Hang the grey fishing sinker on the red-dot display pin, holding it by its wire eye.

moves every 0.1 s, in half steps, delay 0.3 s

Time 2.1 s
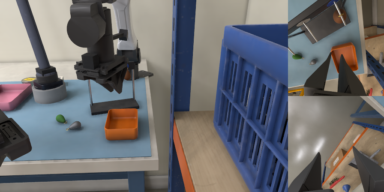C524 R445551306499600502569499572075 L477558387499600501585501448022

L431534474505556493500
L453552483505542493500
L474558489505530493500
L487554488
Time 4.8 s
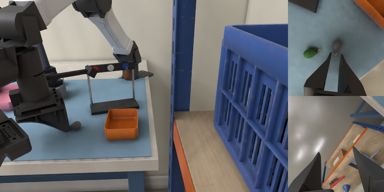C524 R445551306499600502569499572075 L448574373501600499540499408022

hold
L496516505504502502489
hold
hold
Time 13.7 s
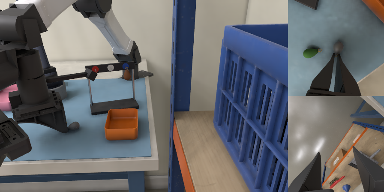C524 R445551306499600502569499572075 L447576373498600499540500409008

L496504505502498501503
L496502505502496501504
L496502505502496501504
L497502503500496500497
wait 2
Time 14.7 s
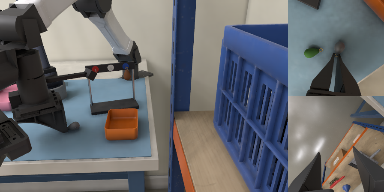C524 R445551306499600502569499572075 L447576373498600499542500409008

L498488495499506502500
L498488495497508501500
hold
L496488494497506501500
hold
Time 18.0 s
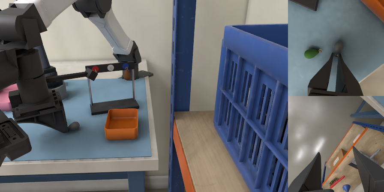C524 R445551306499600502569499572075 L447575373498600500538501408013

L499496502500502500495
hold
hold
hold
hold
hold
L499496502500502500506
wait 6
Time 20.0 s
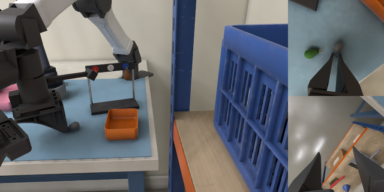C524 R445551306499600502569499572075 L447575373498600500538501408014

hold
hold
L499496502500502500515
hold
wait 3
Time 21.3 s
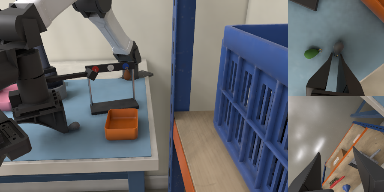C524 R445551306499600502569499572075 L447575373498600500538501408008

hold
L499496502500502500516
hold
hold
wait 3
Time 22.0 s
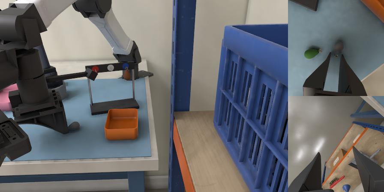C524 R445551306499600502569499572075 L447575373498600500538501408024

L499496502500502500485
hold
hold
hold
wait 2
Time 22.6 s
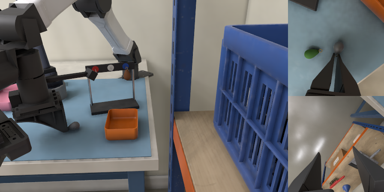C524 R445551306499600502569499572075 L447575373498600500538501408008

L500492500
L500486500497502501500
L500474500495502502500
L498460499492502503500
L498450499
L498442499491502505500
L500444500491502505500
L498448499491502505500
L497454497491502505500
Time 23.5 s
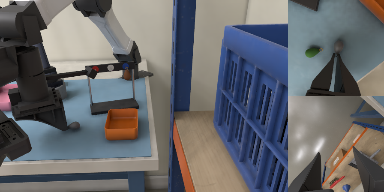C524 R445551306499600502569499572075 L447573373498600499538500408008

L496460498491502505493
L496466498
L496468498
L498472499
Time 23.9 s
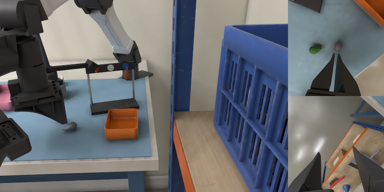C524 R445551306499600502569499572075 L447569373497600497538499408008

hold
hold
hold
hold
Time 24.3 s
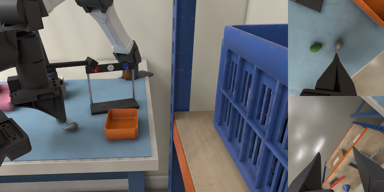C524 R445551306499600502569499572075 L447568373496600496538498408000

hold
hold
L496504500500502500522
L493530501503502499500
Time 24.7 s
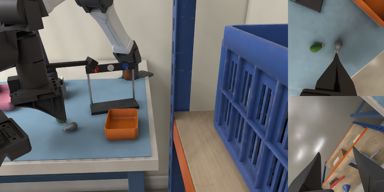C524 R445551306499600502569499572075 L447568373496600496538498408000

L492546499
L490556498
L492560499
L491558501
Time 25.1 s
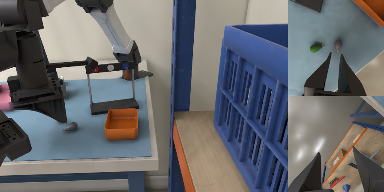C524 R445551306499600502569499572075 L447568373496600496538498408022

L491546501503504499500
hold
hold
hold
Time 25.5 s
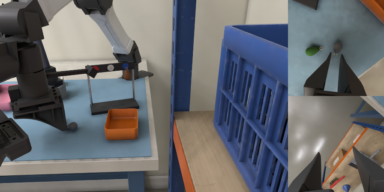C524 R445551306499600502569499572075 L446574373497600496538498408022

hold
L498522506
hold
L497522507505502498500
hold
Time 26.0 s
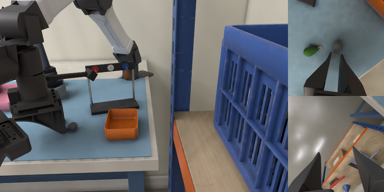C524 R445551306499600502569499572075 L446575372496600495538497407022

hold
L497520507
L496518509
L496516509
L496516509505502498487
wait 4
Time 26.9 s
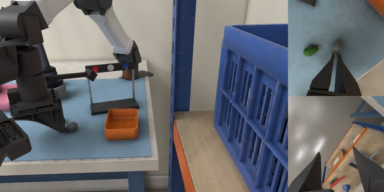C524 R445551306499600502569499572075 L446575372496600495538497407008

hold
L498522510505498498508
L500524511505496498500
L500526511
hold
L499524508505496498500
hold
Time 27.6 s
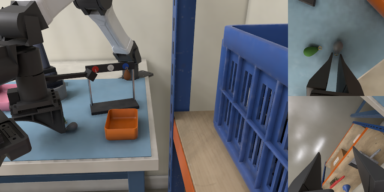C524 R445551306499600502569499572075 L446575372496600495538497408016

hold
L500520506505498498493
L500520506
hold
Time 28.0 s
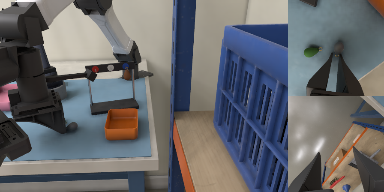C524 R445551306499600502569499572075 L446575372496600496539498408016

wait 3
L499506502502502501503
L500494496499504502500
L498492495
hold
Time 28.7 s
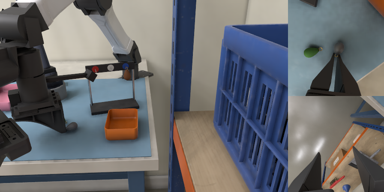C524 R445551306499600502569499572075 L446576373496600496539498408008

hold
L497492497497502501500
hold
hold
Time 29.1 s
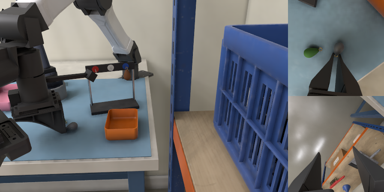C524 R445551306499600502569499572075 L446575372496600496539498408011

L496490494
L497490492
hold
L497488492497502501503
hold
L496492494497502501495
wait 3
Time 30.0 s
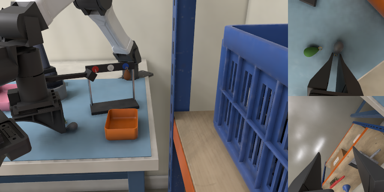C524 R445551306499600502569499572075 L446575372496600496539497408014

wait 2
L498474495497502503500
L499460493494502504500
L499450493
L496444494
L494442493
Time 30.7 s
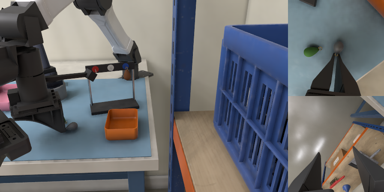C524 R445551306499600502569499572075 L446575372496600496539497408008

L494444493
L495448496
L495454496
L497458497
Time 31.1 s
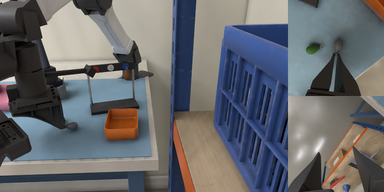C524 R445551306499600502569499572075 L446572372496600496538498408008

L496460494
L496462494
L494462493491500505495
L494462493
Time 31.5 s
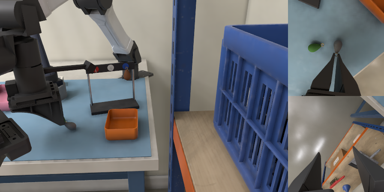C524 R445551306499600502569499572075 L446570372496600496538498408008

L494462493
hold
hold
hold
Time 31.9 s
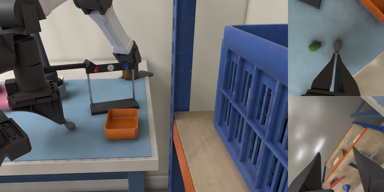C524 R445551306499600502569499572075 L446569372496600496538498408007

L503462493493496501500
L508454490493492501500
L510434491493486501500
L510418496490480503500
L520418504488468502500
L534424516487452501500
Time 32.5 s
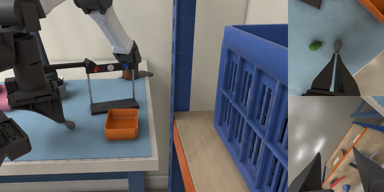C524 R445551306499600502569499572075 L446568372496600496539497408007

L547428523482436501500
L555432529480422502500
L561442531477414504500
L558450528474410507500
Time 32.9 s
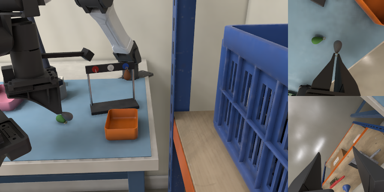C524 R445551306499600502569499572075 L447561372496600492548495412007

L555454524470408510500
L552454521468408511500
L551454518466408514500
L550454516465410516500
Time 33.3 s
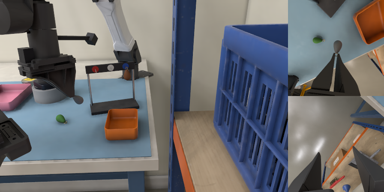C524 R445551306499600502569499572075 L455553377499599484574491434007

L549458518466412519500
L545460516466418519500
L536468517469426518500
L526474517471436518500
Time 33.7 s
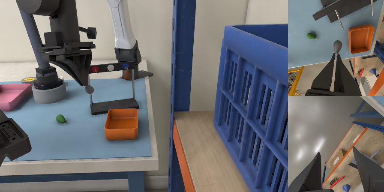C524 R445551306499600502569499572075 L462548382502596473594489469007

L509482521472448515500
L497490523475460514500
L492492519478468511500
L491494511482476508500
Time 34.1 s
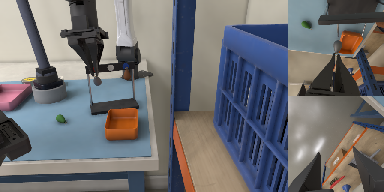C524 R445551306499600502569499572075 L468544387506593463600495503007

L491492501484484507500
hold
hold
hold
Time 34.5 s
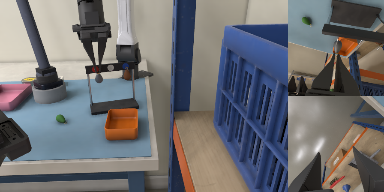C524 R445551306499600502569499572075 L468544391507590458598501519007

L497500512501496503500
L496508526509498504500
L495512535515498506500
L492514540517500507500
